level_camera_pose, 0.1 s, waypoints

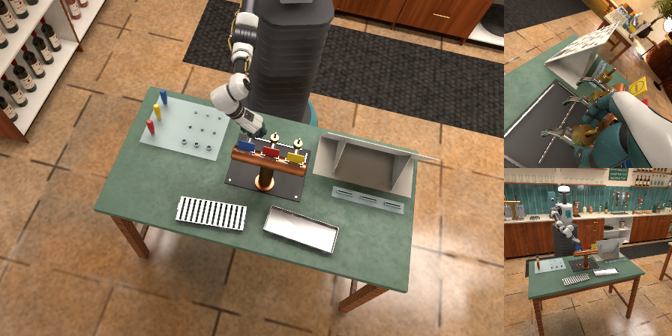R 77 1322 824, 0 100 0, 98 0 -20, 34, tips 15 22 124, 23 72 125, 6 71 125, -9 40 66, -21 39 59. Base. Camera 1552, 5 89 45, 100 -6 0
R519830456500600500598500480034t500500500i500500500m500500500r500500500l500500500 B500500500

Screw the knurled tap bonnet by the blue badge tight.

R519831456500600500598500480034i501499500l500501500
